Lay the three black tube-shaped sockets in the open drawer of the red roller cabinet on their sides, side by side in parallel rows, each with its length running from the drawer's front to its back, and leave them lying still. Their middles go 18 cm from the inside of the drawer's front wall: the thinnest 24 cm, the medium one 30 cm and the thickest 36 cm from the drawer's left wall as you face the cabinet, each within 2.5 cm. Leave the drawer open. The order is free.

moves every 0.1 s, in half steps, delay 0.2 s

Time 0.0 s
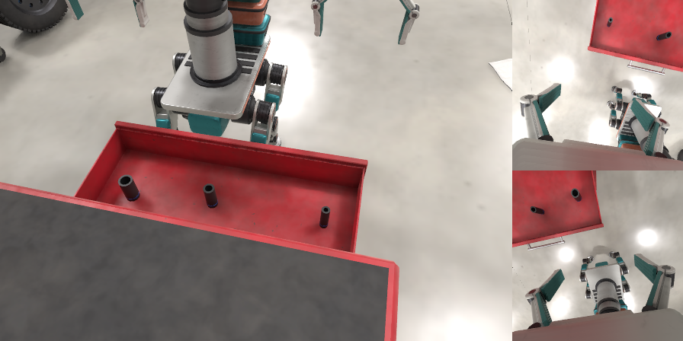C553 R414618449500600500403500525144e341560491 L541617422500600500403500525144e577552498

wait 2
L501504499
L505508497499502501500
L508516494496504502500
L512524492496506502500e530536497
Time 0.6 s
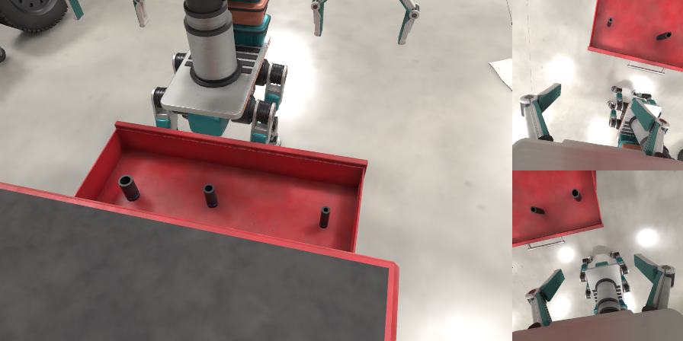C553 R414618449500600500403500525144e341560491 L541617422500600500403500525144e577552498

L515532489495508503500e537548495
L516538485492510503500e545562492
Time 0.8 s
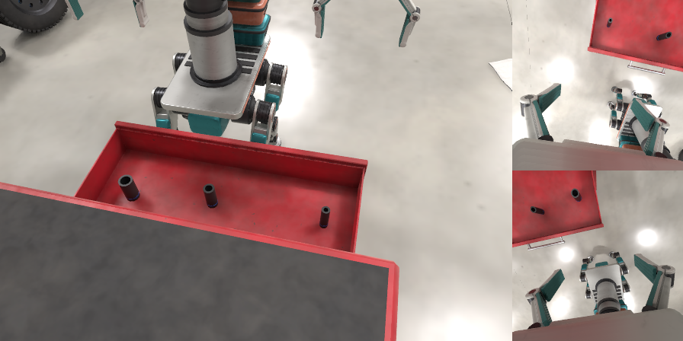C553 R414618449500600500403500525144e341560491 L541618422499600499403500526144e578553498

L517546481490510505500e549574493
L517550478488512505500e552584493
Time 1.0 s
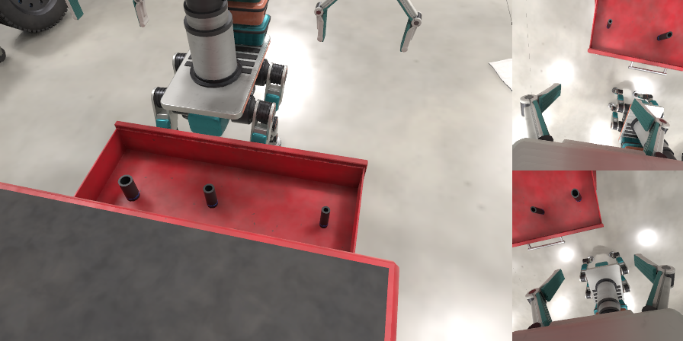C553 R414618449500600500403500525144e341560491 L542620421499600498404499528144e581557498

L514556475485512508500e552596493
L510560471482514508500e552608490
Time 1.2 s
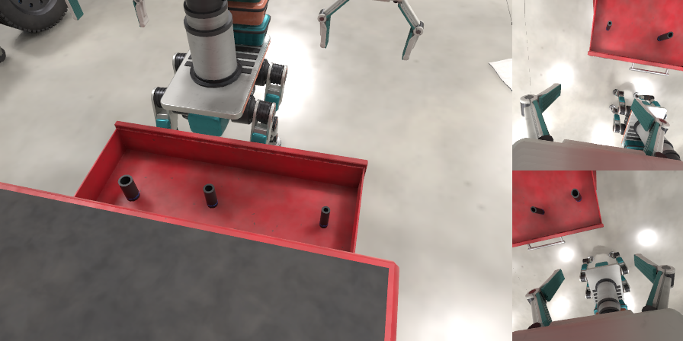C553 R414618449500600500403500525144e341560491 L544624420497600495405499531144e584562497

L507564468479514508500e550620491
L502566464478514510500e546628490
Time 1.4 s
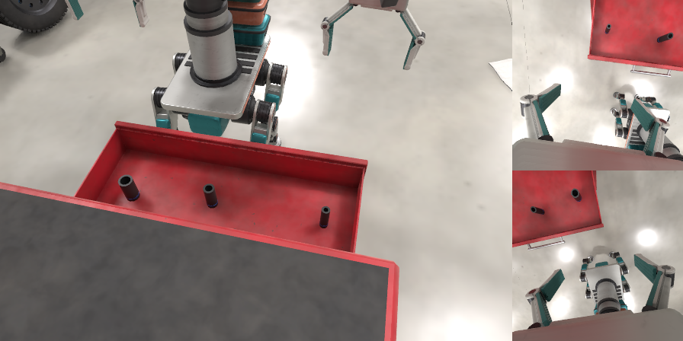C553 R414618449500600500403500525144e341560491 L545628418495600491406498534144e588568497

L495564461475512510500e539636489
L489564458474510511500e530644487
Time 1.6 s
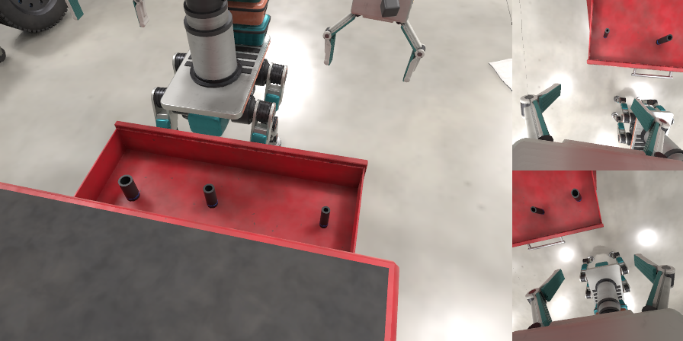C553 R414618449500600500403500525144e341560491 L545633415492599487407498538144e592577496

L483562456472510510500
L479558455471508512500
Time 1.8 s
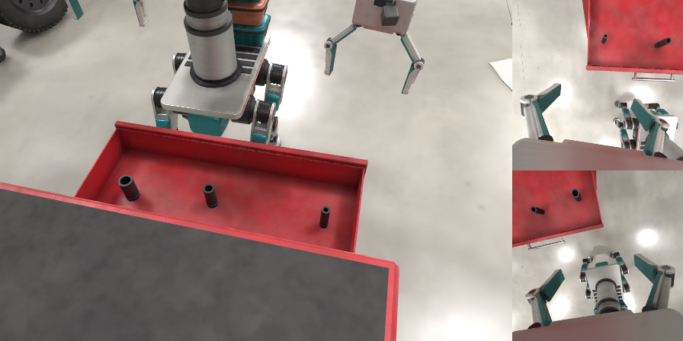C553 R414618449500600500403500525144e341560491 L545638412489598481409498541144e596587495

L475550453468506512500
L470544455468504512500
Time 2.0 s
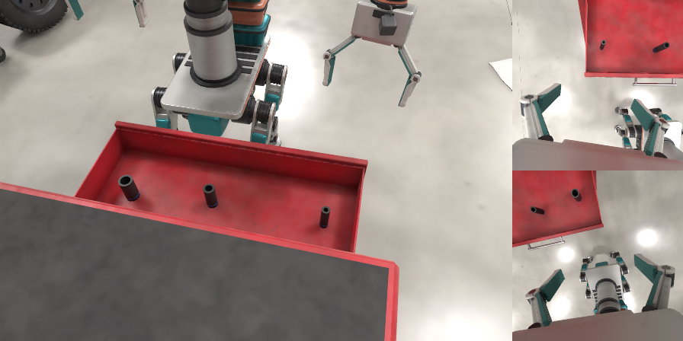C553 R414618449500600500403500525144e341560491 L544643409486596474410498543144e598598494

L468538455468502512500
L466532457470500513500e477642493
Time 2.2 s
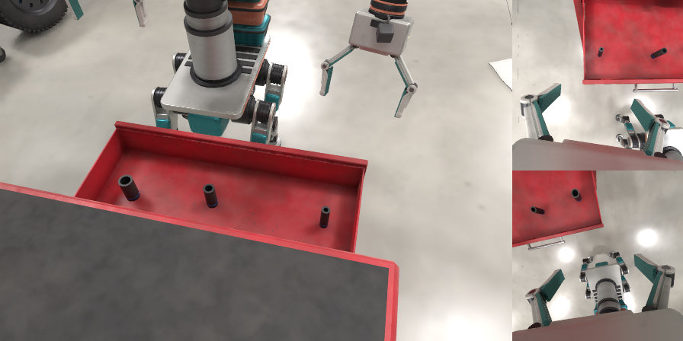C553 R414618449500600500403500525144e341560491 L542647406482593467411499545144e599609494

L468526461470498513500e468634493
L468520464472498513500e464630495
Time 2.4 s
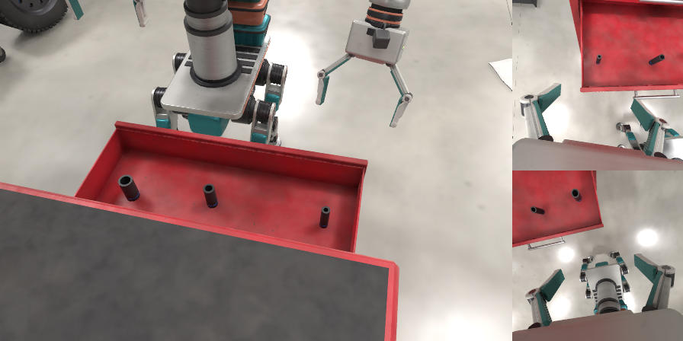C553 R414618449500600500403500525144e341560491 L540650402479589460411500546144e598620493

L471516466474496511500e460616497
L473510470477496511500e459602495
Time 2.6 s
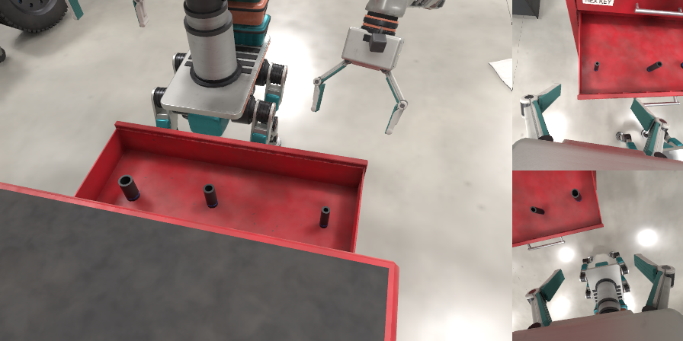C553 R414618449500600500403500525144e341560491 L537652399476585453411500546144e596631493

L477508474479494508500e460590497
L482506478482494508500e462576498
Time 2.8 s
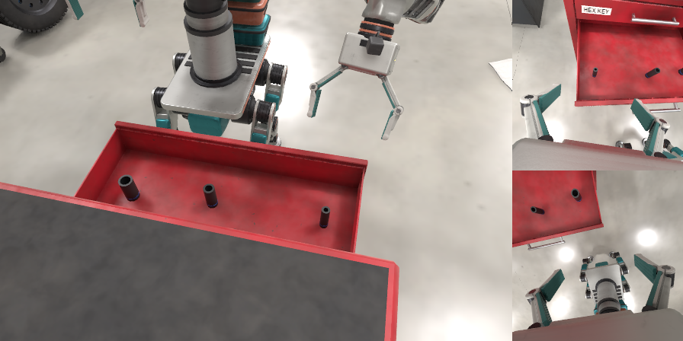C553 R414618449500600500403500525144e341560491 L535653397474581447411500545144e593640492

L483504483485494508500e466562499
L488502487489496506500e473548500
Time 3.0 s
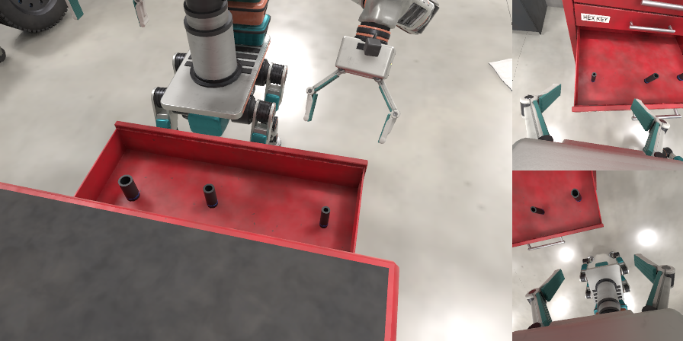C553 R414618449500600500403500525144e341560491 L534653395473578444410500544144e590647492

L491502492
L494502495495498503500
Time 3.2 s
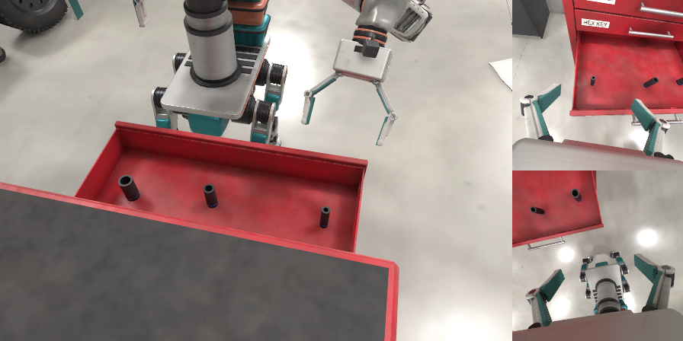C553 R414618449500600500403500525144e341560491 L532654393472574439409500542144e588652492

hold
hold
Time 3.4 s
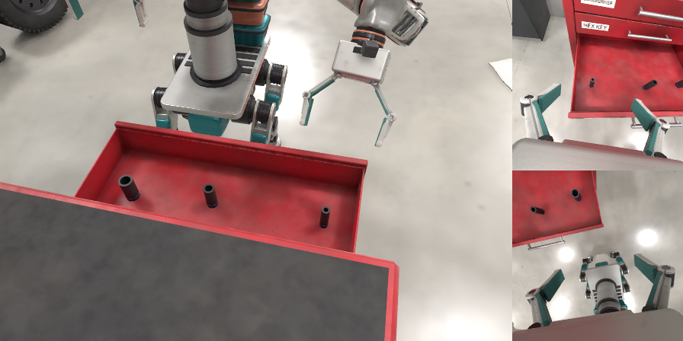C553 R414618449500600500403500525144e341560491 L531654393471573438409500542144e586655492

hold
hold
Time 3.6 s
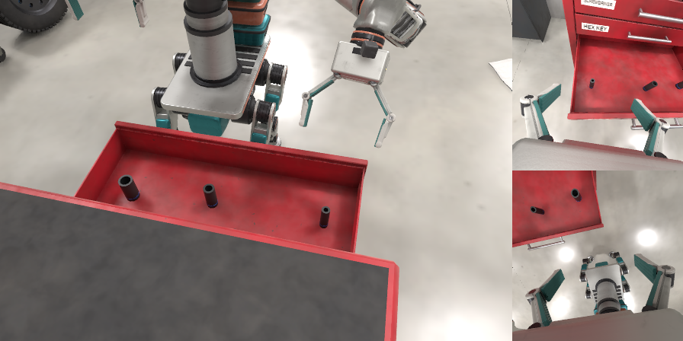C553 R414618449500600500403500525144e341560491 L531654392471572437409500541144e585657492

L498512493500498500469
L495528482500494500460
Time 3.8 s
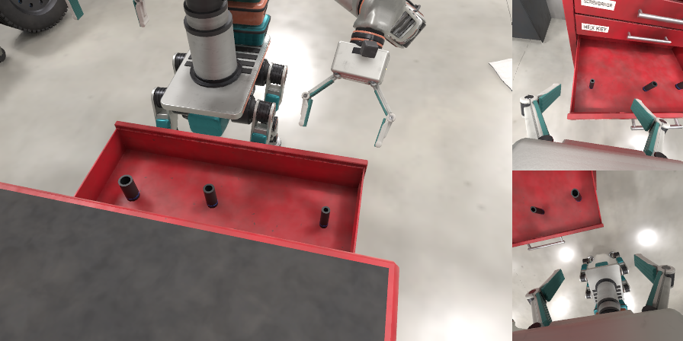C553 R414618449500600500403500525144e341560491 L531654392471572437409500541144e585657492

L491558465500488500460e470538489
L487584448501482499460e454556483
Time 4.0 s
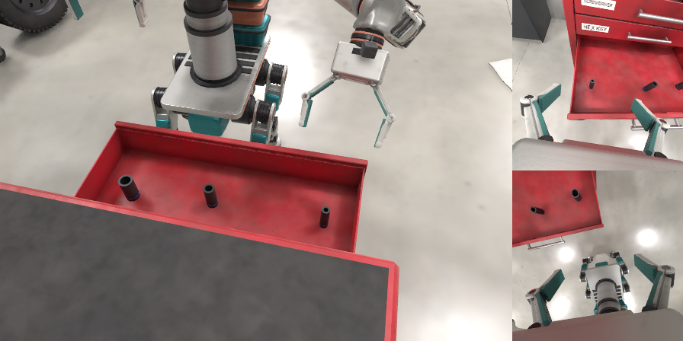C553 R414618449500600500403500525144e341560491 L531655392471572437409500541144e585657492

L484604437500480500460e438568480
L482608433500478500460e431570481
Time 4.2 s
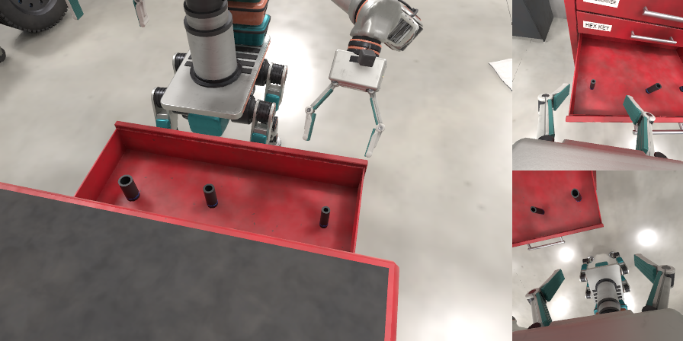C553 R414618449500600500403500525144e341560491 L530659389473572436408500538104e583659491

L484592443499480499460
L486570458499484499474
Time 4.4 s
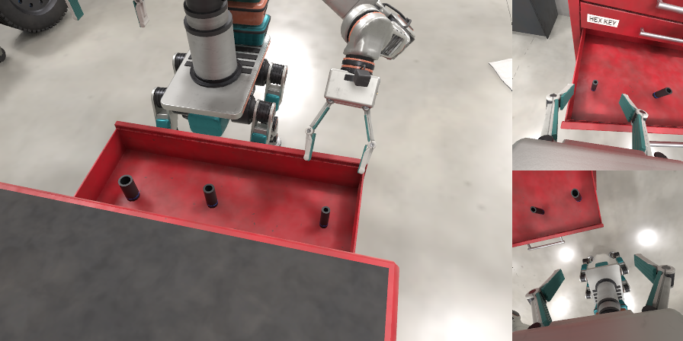C553 R414618449500600500403500525144e341560491 L529667384477572435406500533091e579664490

L492544476
L495524488
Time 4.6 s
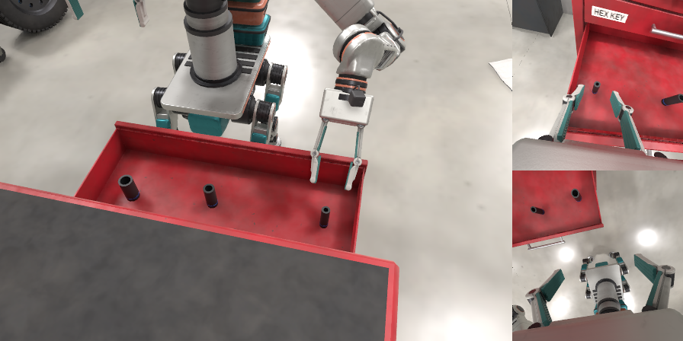C553 R414618449500600500403500525144e341560491 L528674380480572434404500528056e574669488

hold
hold
